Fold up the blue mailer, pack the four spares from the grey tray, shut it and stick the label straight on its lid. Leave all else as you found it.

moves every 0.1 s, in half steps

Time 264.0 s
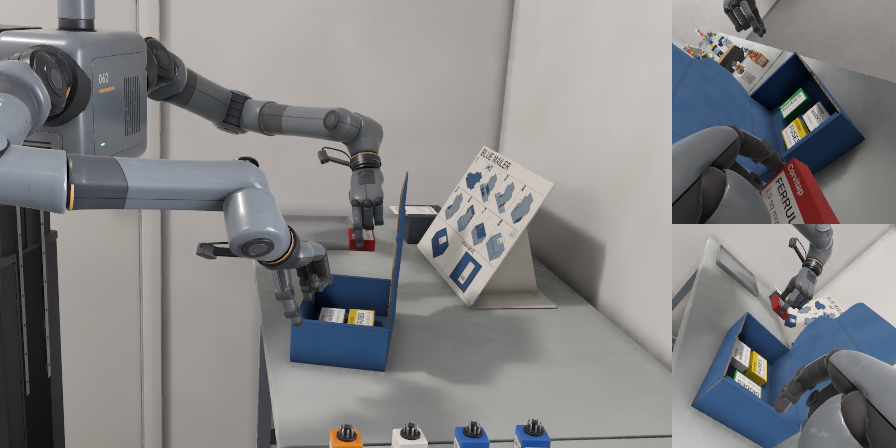C516 R495610541524595518535474590032t516513623i526579625m506544575r487540567e392554494 L520616650514599500501500600051t518499624i528409625m506455564r486457556e444566728

L488500380499512498500
R500500503 L482500381500504500500t501488500
L479500381500502500500
L477502381499502498500
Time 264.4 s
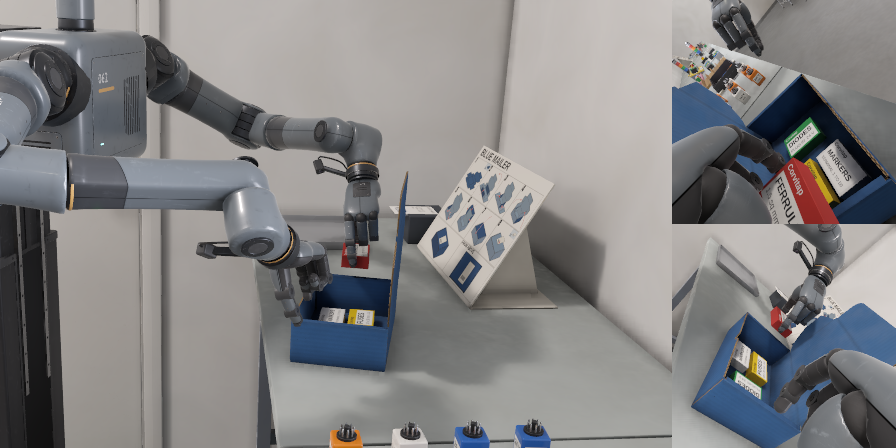C516 R495610541524595518535474590032t516513623i526579625m506544575r487540567e392554494 L516616623514599500506500600051t517499624i528409625m506455564r486457556e453572715

L486520391499502498500
L498548407
L512568439
L523578473
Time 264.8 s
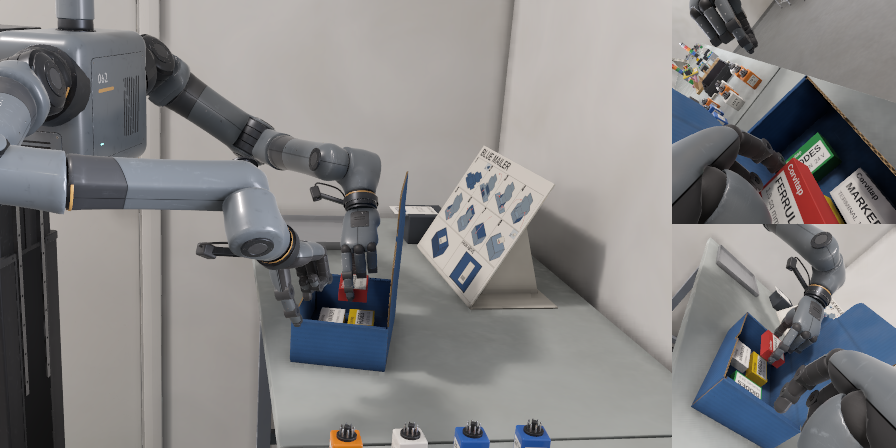C516 R495610541525595518535474590032t516513623i526579625m506544575r487540567e392554494 L516625606514599500507499600051t517499624i528409625m506455564r486457556e459578700

L521572495
L511554504
L504532505
hold
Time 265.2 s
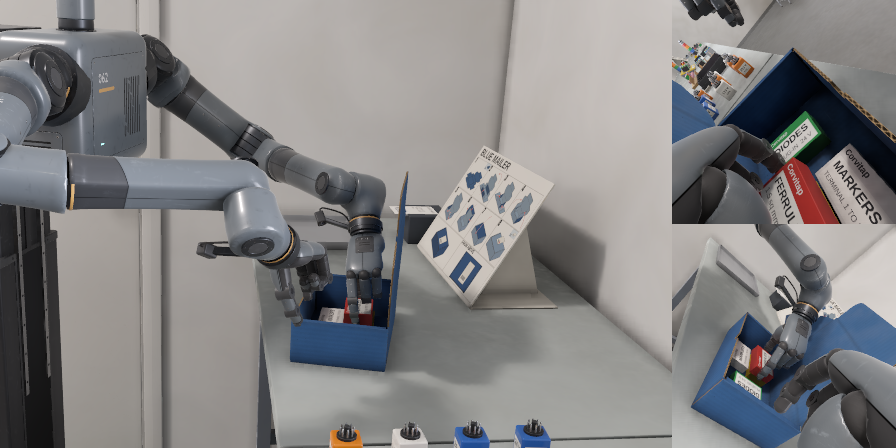C516 R495610541525595518534474590032t516513623i526579625m506544575r487540567e392554494 L519637605514599499506500600051t517499624i528409625m506455564r486457556e458581696

hold
R500500497 L500504500
Lt500489501
Lt500495501i499505501
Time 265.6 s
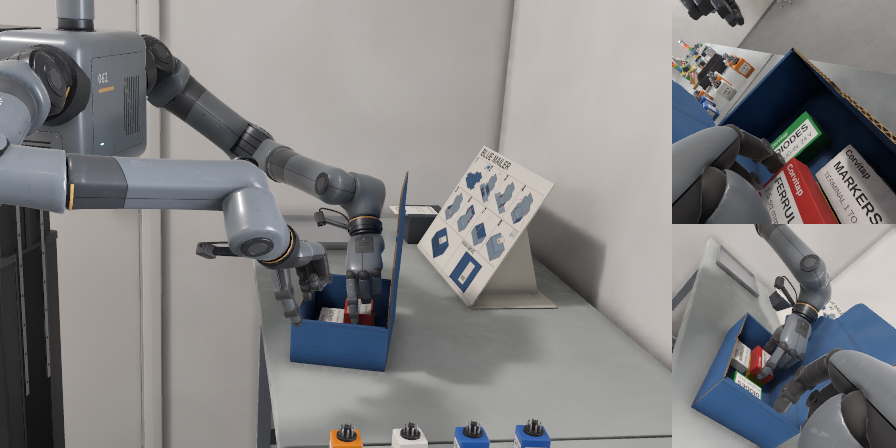C516 R494610541525595518534474590032t516513623i526579625m506544575r487540567e392554494 L519637605514599499506500600051t517499623i528409625m506455564r486457556e458581696

L500504503t501500500i500499500
Lt501500500
Lt501501500i500498500
Lt500502500i500498500
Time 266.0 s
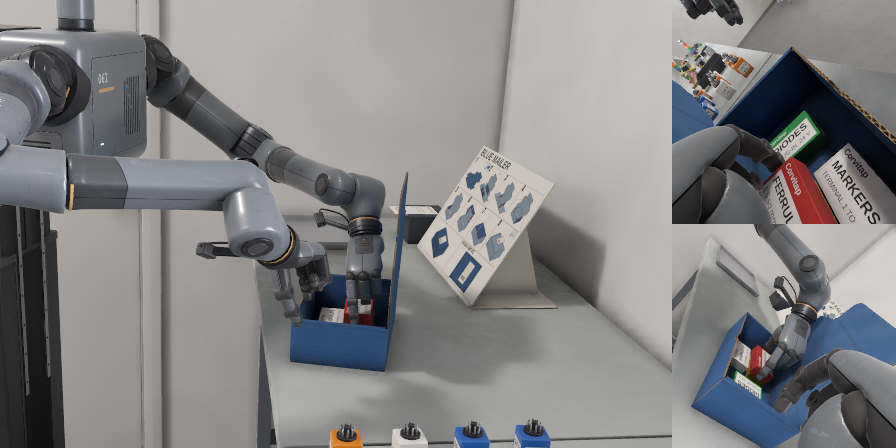C516 R495610541524595518534474590032t516513623i526579625m506544575r487540567e392554494 L519638605514599499506500600055t517502623i528406625m506455564r486457556e458581696

Lt500503500i500497500
Lt500507500i501494500m500501505r500501504
Lt500505500m500500506r500502506
Lm500500506r500502508
R501500502 Lm500500506
